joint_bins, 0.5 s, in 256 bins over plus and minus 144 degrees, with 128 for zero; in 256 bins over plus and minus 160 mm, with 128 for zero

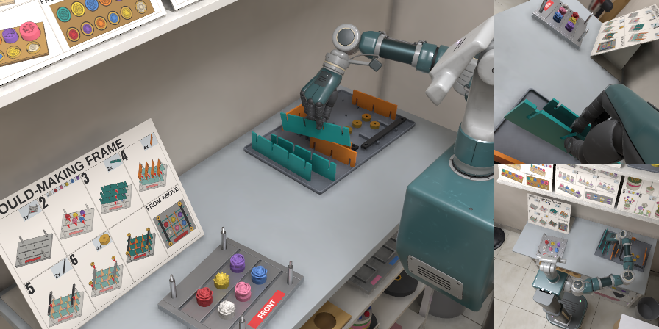R joints 84 61 -81 81 123 -80 -71, 538 -260 128, 0 3 -100, 2 100 3, 0, tips 15 36 124, 16 52 126, 6 45 65, -10 41 58, -22 41 52. Torso joints 667. Base. Camera -220 868 1034, 53 -59 -61, -75 -66 -1

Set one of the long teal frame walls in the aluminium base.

131 128 129 138 125 133 143 0 128 128 128 128 128 128 128 128 128 128 128 128 128 128 128 129 128 128 128
